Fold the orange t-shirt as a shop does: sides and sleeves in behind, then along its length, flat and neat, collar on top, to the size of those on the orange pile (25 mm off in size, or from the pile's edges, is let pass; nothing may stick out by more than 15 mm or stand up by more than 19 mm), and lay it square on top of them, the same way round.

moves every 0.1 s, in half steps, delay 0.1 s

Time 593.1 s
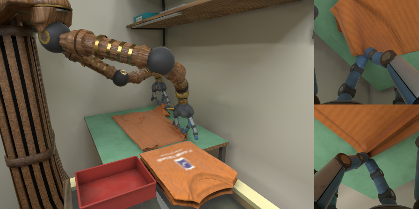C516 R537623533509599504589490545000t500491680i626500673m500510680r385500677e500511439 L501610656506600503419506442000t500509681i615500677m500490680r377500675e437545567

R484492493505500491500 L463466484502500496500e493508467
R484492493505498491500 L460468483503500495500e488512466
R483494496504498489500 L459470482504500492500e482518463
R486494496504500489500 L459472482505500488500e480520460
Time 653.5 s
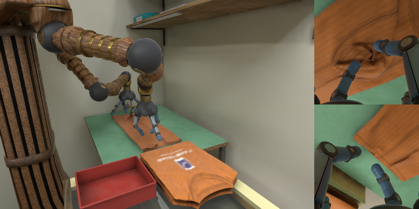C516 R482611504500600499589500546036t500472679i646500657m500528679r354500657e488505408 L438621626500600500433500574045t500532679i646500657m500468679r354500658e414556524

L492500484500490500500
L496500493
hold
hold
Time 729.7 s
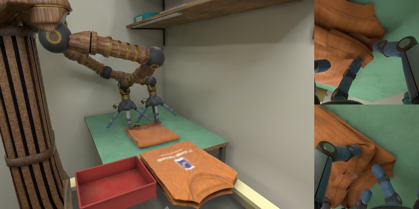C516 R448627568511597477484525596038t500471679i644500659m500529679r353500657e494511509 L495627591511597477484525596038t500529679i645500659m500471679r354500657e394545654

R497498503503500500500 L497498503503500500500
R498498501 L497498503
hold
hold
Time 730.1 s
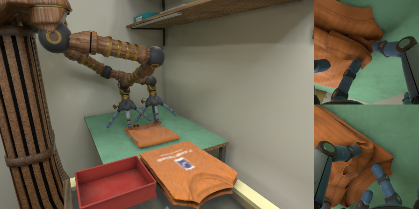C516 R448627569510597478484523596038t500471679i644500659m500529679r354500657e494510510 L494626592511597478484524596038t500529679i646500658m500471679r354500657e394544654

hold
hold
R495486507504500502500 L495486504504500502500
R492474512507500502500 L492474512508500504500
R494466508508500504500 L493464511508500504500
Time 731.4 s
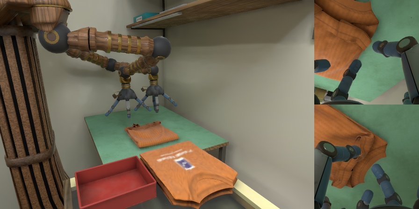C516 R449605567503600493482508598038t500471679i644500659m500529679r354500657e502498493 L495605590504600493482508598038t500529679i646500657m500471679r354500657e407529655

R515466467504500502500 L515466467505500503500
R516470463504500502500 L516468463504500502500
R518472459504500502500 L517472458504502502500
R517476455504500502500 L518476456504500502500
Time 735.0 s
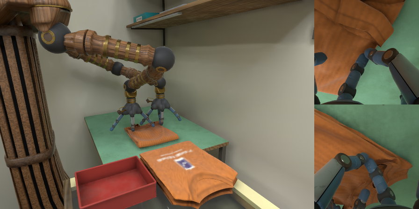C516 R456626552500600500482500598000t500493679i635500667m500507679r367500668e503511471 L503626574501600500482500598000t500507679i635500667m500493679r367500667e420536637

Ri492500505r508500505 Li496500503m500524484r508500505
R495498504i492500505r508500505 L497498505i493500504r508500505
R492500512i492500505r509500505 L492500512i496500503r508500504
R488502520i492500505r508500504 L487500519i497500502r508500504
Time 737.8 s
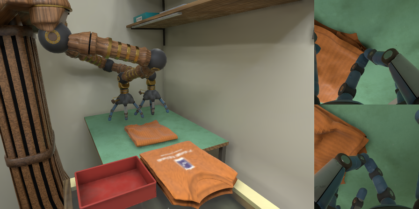C516 R441616584500600500482500598000t500493679i615500677m500507679r385500677e497513502 L487616606501600500482500598000t500507679i626500673m500493679r386500677e399530660

R505472488t500505496i491500504m500491494r509500503 L504470489t500499498i504500497m500504497r497500499
R506474485t500501498i499500501m500496497r502500501 L504472483i512500492r487500494
R505474481i509500496m500496497r491500496 L506474479i515500490m500504497r484500493
R508476478i515500493m500497497r484500493e510480481 L508476478i513500491r487500493
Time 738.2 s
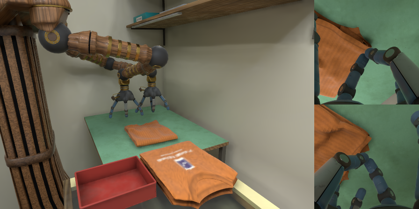C516 R442610581500600500482500598000t500492678i613500678m500508679r387500678e499509499 L489610603501600500482500598000t500509678i627500672m500493679r379500674e401528660

R509478477i514500493r485500493 L509478477i510500493r492500495
R511480475t500502499i511500494r490500495 L509478477t500498499r495500497
R510480474i507500496m500496498r494500496 L511480475r497500498
R508482475i504500497 L511482475i504500497r498500499
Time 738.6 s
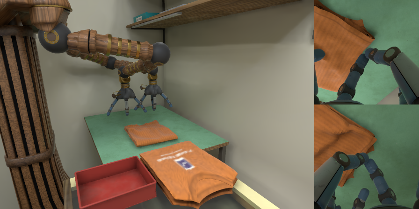C516 R445606576500600500482500598000t500492678i629500671m500508678r372500671e501506494 L491606599501600500482500598000t500509678i635500667m500493679r370500669e405526658

R509484477r497500498 L508484475m500504498
R506490482i502500499 L505488481
Lr499500500
hold
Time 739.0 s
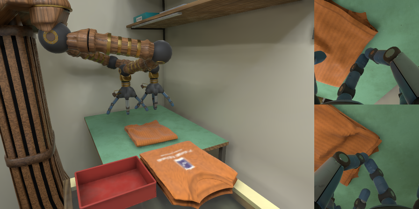C516 R446604572500600500482500598000t500492678i632500669m500508678r369500669e502504490 L493603595501600500482500598000t500509678i637500665m500492679r369500669e408525656

R497498500
hold
R504498486t500499499i501500499m500499499r498500499 L504498486t500501499i501500499m500500498r499500499
R511498470t500489501i507500495m500510501r492500495e509490470 L510498468t500511500i505500496m500489500r493500494
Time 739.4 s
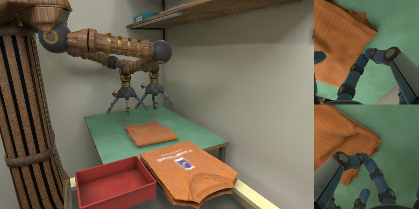C516 R447604572500600500482500598000t500491678i632500669m500508678r368500668e502504489 L493603595501600500482500598000t500509678i637500665m500492678r368500669e408525655

R518498456t500477503i513500490m500521501r488500491 L516498453t500519502i508500493m500478501r488500491e536496471
R525500448t500479501i513500490m500522501r489500491 L521498447t500520501i509500492m500477502r487500490e540498464
R525500443t500488499r494500495 L523498443i505500496e542500460
R526500440r495500496 L522500438500498500500i505500496m500493500e544500456
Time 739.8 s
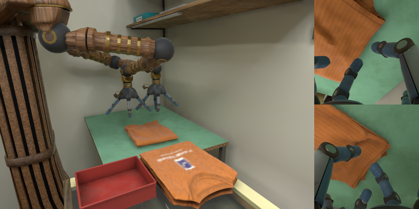C516 R452604561500600500482500598040t500469679i646500658m500529679r357500660e504501478 L498603584500600500482500598040t500530679i643500661m500471679r355500658e416525649

R526498437500498500500m500502500 L525498436t500501500m500498500
R528498436t500501500 L526498434
R531498433 L527498432t500499500m500501500
R529500432r498500498e500480425 L528498430
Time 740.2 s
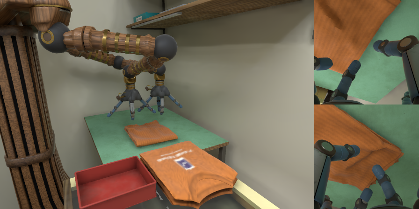C516 R458604548500600500481500598042t500469679i646500658m500531679r356500659e506499462 L504603569500600500481500598043t500531679i645500659m500469679r354500658e425525638

R529500432t500501500m500499500e497476427 L528500430t500499500
R529500432e493480425 L528500433t500499500m500501500
R528504433e490484425 L528502433500498497500
R528510436r497500497e487490431 L526508434
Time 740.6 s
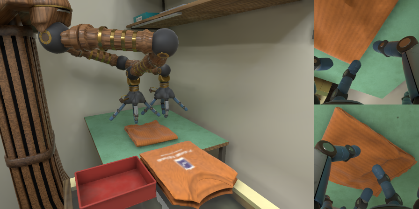C516 R465604533500600501481499598040t500470678i646500658m500530679r356500660e504494445 L510604554500600501481499598040t500530679i645500659m500470679r354500658e434525625

R526512437e486486436 L524512438
R524516441 L524514441
R522516445 L522514445
R521516449 L522516448e523498440
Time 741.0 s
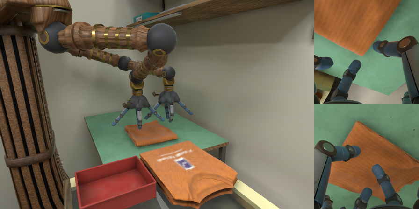C516 R471608519500600500481500598040t500470679i646500658m500530679r356500660e501492431 L516608541500600501480499598040t500530679i645500659m500470679r354500658e440525611

R519516454 L519516454
R517516458 L515514459
R510510471 L510508471
L503502487
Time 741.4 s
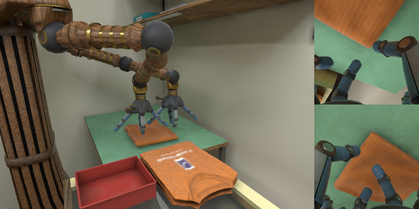C516 R475611510499600500481500598040t500470679i646500658m500530679r356500660e497491422 L520611532500600501481499598040t500530679i645500659m500470679r354500658e443525601

hold
hold
hold
hold
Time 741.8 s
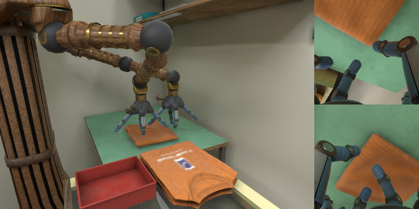C516 R475611510500600500481500598040t500470679i646500658m500530679r356500660e497491422 L521611532501600501480500598040t500530679i645500659m500470679r354500658e443525601

hold
L496498501
hold
hold
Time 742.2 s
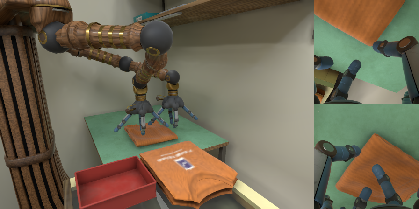C516 R475611510500600500481500598040t500470679i646500658m500530679r356500660e497491422 L521611532501600501481500598040t500530679i645500659m500470679r354500658e443525601

hold
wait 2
R498498501500498500500 L497498503
R498498504 L497498505 B500500499
R496498508 L495498509 B500500497
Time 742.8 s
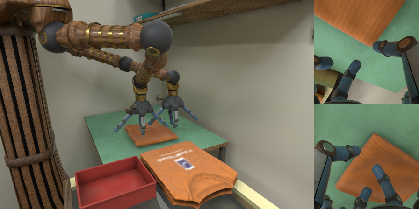C516 R475611510500600500480500598040t500470679i646500658m500530679r356500660e497491422 L520611532501600501481500598040t500530679i645500659m500470679r354500658e443525602

R496500508 L493498511500498500500 B500500496
R496500508500498500500 L495498512 B501499495
R496498511 L494498515500498500500 B501499494
R496498514500498500500 L494498518500498500500 B500499494
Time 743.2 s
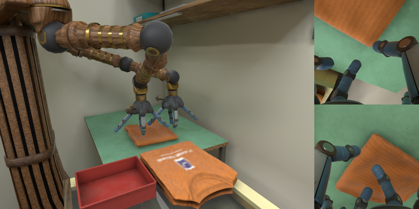C516 R475611510499600500481500598040t500470679i646500658m500530679r356500660e497492421 L520611532501600501481500598040t500530679i645500659m500470679r354500658e444526602

R494498515500496500500 L494498521500496500500 B500499493
R494498518 L492498522 B501499492
R495498519502496499500 L491498523500496500500 B501499490
R497500521500496500500 L492498528500496500500e495498519 B500499489
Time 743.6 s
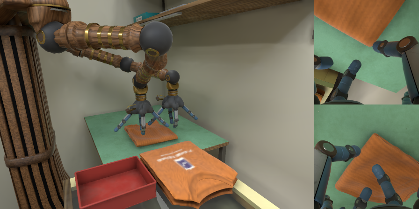C516 R475611511499600500481500598040t500470679i646500658m500530679r356500660e497492421 L520611532501600501481499598040t500530679i645500659m500470679r354500658e445527604

R494500521500496500500e510500528 L491498530500496500500e495498519 B501499489
R493498524499494498500 L490498532500496500500e492502522 B501498488
R494498528499494498500 L490498535498494501500e492504522 B501498487
R494498528500494500500 L491498536500494500500 B501498486
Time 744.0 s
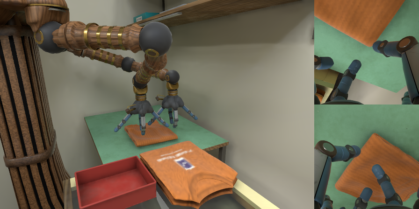C516 R476611510500600500480500598040t500470679i645500658m500530679r356500660e496493421 L520611532501600501481500598040t500530679i645500659m500470679r354500658e447527606

R493498529 L489496537500494500500 B501498486
R493498529502494499500 L488498539500494500500 B501498485
R493498532502492499500 L487500541500494500500 B501498484
R494498534500494500500 L487500544500494500500 B501498483
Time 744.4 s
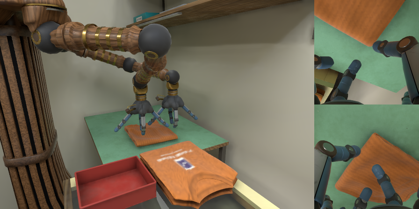C516 R475611511500600500480500598040t500470679i646500658m500530679r356500660e495494420 L520611532501600500481500598040t500530679i645500659m500470679r354500658e449528609

R494500534500494500500 L488498549500492500500 B501498482
R492500535500492500500 L488498549501492502500e485496535 B501498481
R492498538500492500500 L487498550501492502500 B501497481
R493498539500492500500 L487498550500492500500 B501497480
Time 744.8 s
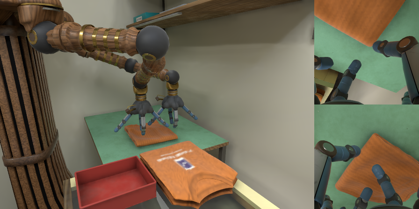C516 R475611510500600500480500598040t500470679i646500658m500530679r356500660e493496419 L520611532501600501481500598040t500530679i645500659m500470679r354500658e452528611

R492498540500492500500e514502543 L485498551500492500500 B501497480
R492498540500492500500 L485498554500492500500 B502498479
R492498543500492500500 L485498557500492500500 B502498479
R493500545500490500500 L485500557500492503500 B501497478
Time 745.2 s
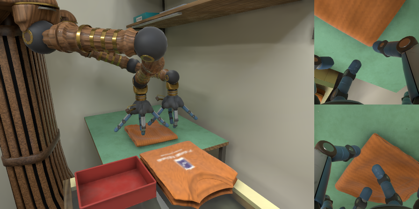C516 R475611510499600500481500598040t500470679i645500658m500530679r356500660e492497418 L520611532501600500481500598040t500530679i645500659m500470679r354500658e455530614

R493498545502490499500 L486498558501490502500e481500539 B501497477
R490498542502492499500 L485498557500490500500e479498543 B502497477
R490498542500492500500 L484498560500492500500 B502497477
R491500546500490500500 L486500561500492500500 B501497477
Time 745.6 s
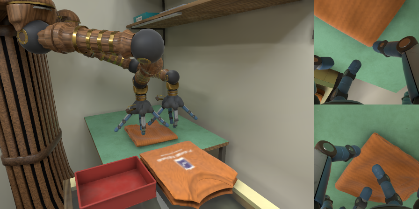C516 R475611511499600500481500598040t500470679i645500658m500530679r356500660e489498417 L520611532501600500480500598040t500530679i645500659m500470679r354500658e458531616

R493500548500490500500 L486498561501490502500 B501497476
R490498547502490499500e512504550 L483498561501490502500 B502497475
R491498546502490499500 L483498561500490500500 B502497475
R494498546500490500500 L484500562500490500500 B501497475
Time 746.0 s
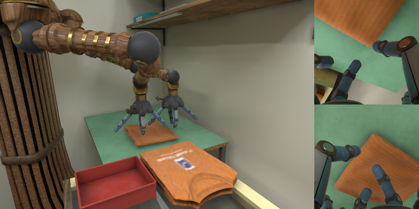C516 R475611511500600500480500598040t500470679i646500658m500530679r356500660e486499416 L520611532501600500481500598040t500530679i645500659m500470679r354500658e460532618

R493498548500490500500 L484498565501490502500e473500546 B501496475
R490498547502490499500 L482498564501490502500e474496544 B502497475
R491498546502490499500 L483498561500490500500 B502497475
R493498548500490500500 L484500562500490500500 B502497475
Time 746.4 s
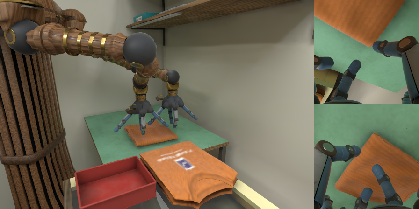C516 R475611511500600500480500598040t500470679i645500658m500530679r356500660e483501415 L520611532501600500481500598040t500530679i645500659m500470679r354500658e463532620

R491500546500490500500e511504551 L484498562501490502500 B502496475
R488500546500490500500 L484498562501490502500 B501497475
R491498546502490499500 L483498561500490500500 B501497475
R490498547502490499500 L483498561500490500500 B502497475
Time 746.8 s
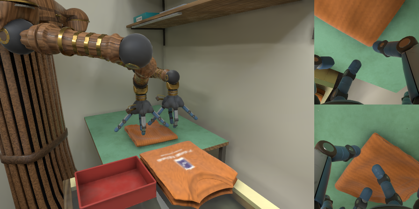C516 R475611511499600500480500598040t500470679i645500658m500530679r356500660e479502414 L520611532501600500481500598040t500530679i645500659m500470679r354500658e464534621

R491498546500492500500 L484498562501490502500e472496541 B502497475
R493500545500492500500 L484500560501490502500 B501497475
R493498545502490499500e508504545 L486498558500490500500 B501497476
R492498543502490499500e508502545 L483496558500490500500 B502497476
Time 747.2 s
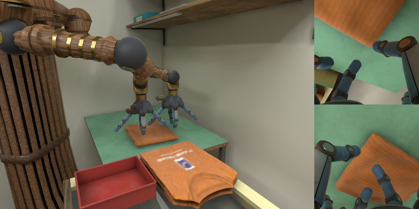C516 R475612511499600500481500598040t500470679i645500658m500530679r356500660e475503414 L520611532501600500481500598040t500530679i645500659m500470679r354500658e466533622

R490498542500490500500e508502545 L484498560503490500500 B502497476
R490500542500490500500 L486500558503492500500 B502497476
R493498542502492499500 L486498555501492502500 B501497477
R493498542502492499500 L483498555500490500500 B501497478
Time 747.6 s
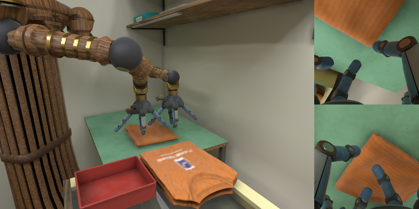C516 R475611511499600500481500598040t500470679i645500658m500530679r356500660e471504413 L521611532501600500481500598040t500530679i645500659m500470679r354500658e467533622

R490498542500490500500 L483498555500490500500 B501497478
R489498540500490500500 L485498554501492502500 B502497478
R492498538502492499500e507500541 L485498551501492502500 B502497479
R494498536502492499500 L487498550500492500500 B501497480
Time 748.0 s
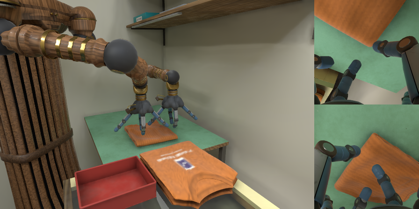C516 R475611511499600500480500598040t500470679i645500658m500530679r356500660e468505413 L520611532500600500481500598040t500530679i645500659m500470679r354500658e467533622

R494498536500492500500 L488498549500492500500 B501497480
R491498536500492500500 L485496548500492500500e473490530 B501498480
R492498535502494499500 L487498547503492500500 B501498481
R494500534502494499500 L487500544501494502500 B501498482
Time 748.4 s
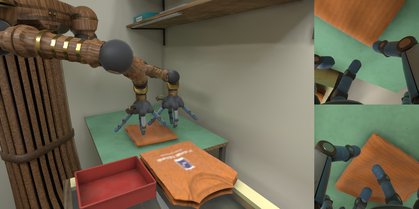C516 R475611511499600500480500598040t500470679i645500658m500530679r356500660e464505413 L520611532501600500481500598040t500530679i645500659m500470679r354500658e467532622

R494498531500492500500 L489498540500494500500 B502498483
R493498529500494500500 L489496540500494500500 B502498483
R493498529500494500500 L488498539500494500500 B501498484
R493500526502494499500 L488498536500494500500 B500498485
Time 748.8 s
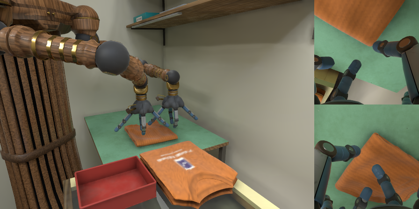C516 R476611510499600500481500598040t500470679i645500658m500530679r356500660e461507413 L521611532500600500481500598040t500530679i645500659m500470679r354500658e467532621

R493498526502494499500e504500527 L490498535500494500500 B501498486
R492498525499494498500e506496529 L491498533500494500500 B501498487
R495498522499496498500e504500527 L491498530502494499500 B501498487
R497500521500496500500e502504522 L491498530 B501498488
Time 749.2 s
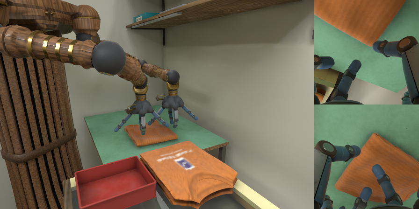C516 R475611510500600500481500598040t500470679i645500658m500530679r356500660e458506414 L521611532501600500481500598040t500530679i645500659m500470679r354500658e466531621

R497498518502496499500e502502519 L492498525501496502500 B501499489
R494498518502496499500 L493498524501496502500 B500499490
R496498517500496500500 L492498522500496500500 B500499491
R496498514 L492498519 B501499493
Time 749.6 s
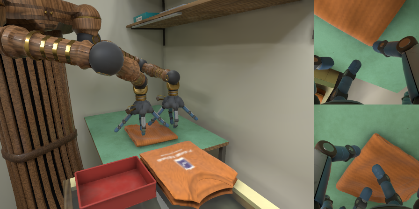C516 R476611510500600500481500598040t500470679i645500658m500530679r356500660e456506414 L521611532500600500481500598040t500530679i645500659m500470679r354500658e466530620

R495498512500498500500 L493498516500498500500 B501499493
R496498511 L495498512500498500500 B500499494
R496498508502498499500 L495498509500498500500 B500499495
R495498507 L495498509500498500500 B500500496
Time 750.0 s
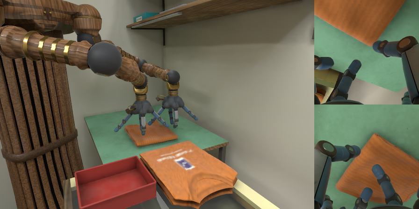C516 R476611510499600500481500598040t500470679i645500658m500530679r356500660e455507413 L521611531500600500481500598040t500530679i645500659m500470679r354500658e466530620

R497498505500498500500 L495498507 B500500497
L497498505 B500500498
hold
R497500500
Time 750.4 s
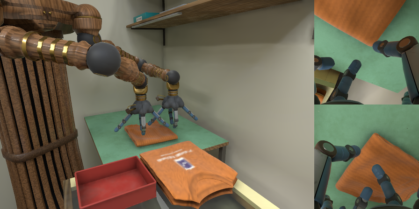C516 R476611510500600500481500598040t500470679i645500658m500530679r356500660e455507414 L521611532500600500482500598040t500530679i645500659m500470679r354500658e466530620

L497498500
hold
R496498498
hold
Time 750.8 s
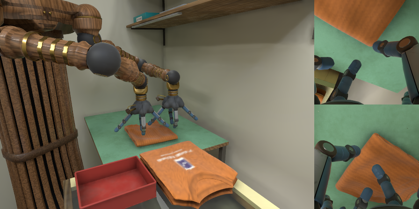C516 R475611510500600500481500598040t500470679i645500658m500530679r356500660e455507414 L521611532500600500482500598040t500530679i645500659m500470679r354500658e466530620

hold
R497500500
R497506500 L496506498
R497512503 L496514498
R497516503 L497518497
